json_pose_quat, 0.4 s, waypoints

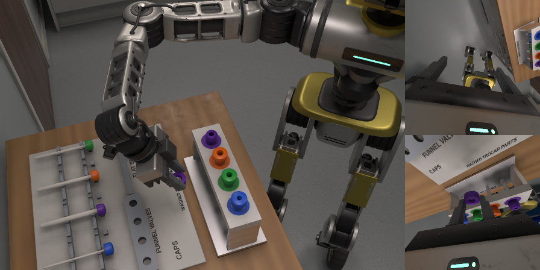R 420 -309 150, -21 45 -87, -91 -42 0, 33. L 307 149 382, 0 0 -100, 0 -100 0, 110. Base. Camera 848 -81 910, -57 -23 -79, -37 93 0
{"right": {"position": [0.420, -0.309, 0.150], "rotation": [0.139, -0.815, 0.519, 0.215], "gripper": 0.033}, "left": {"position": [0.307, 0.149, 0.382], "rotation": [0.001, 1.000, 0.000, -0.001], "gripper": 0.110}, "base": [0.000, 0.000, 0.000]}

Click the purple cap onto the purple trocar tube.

{"right": {"position": [0.306, -0.322, 0.192], "rotation": [0.138, -0.815, 0.518, 0.220], "gripper": 0.000}, "left": {"rotation": [0.000, 1.000, 0.000, 0.000]}}
